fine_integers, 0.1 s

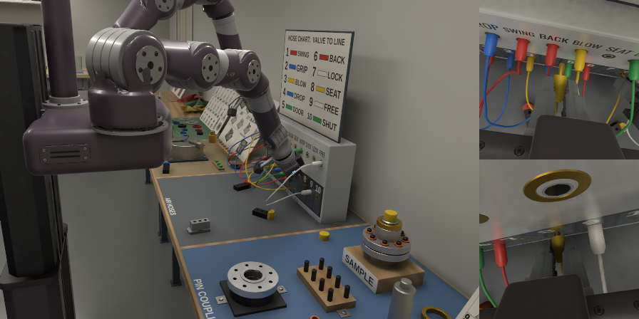R 588 169 85, 54 22 -81, 1 -97 -26, 13. L 544 329 234, 56 -1 -83, 0 -100 0, 14. Base. Camera 27 -882 550, 31 90 -31, 95 -31 4
58772,16860,8518,-27680,980,-8143,1338,54407,32902,23445,30014,-32,9116,1363,0,0,0

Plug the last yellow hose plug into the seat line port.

59996,16852,8779,-27602,1061,-8411,0,54527,32894,23395,30022,-33,9094,49,16,-8,-2
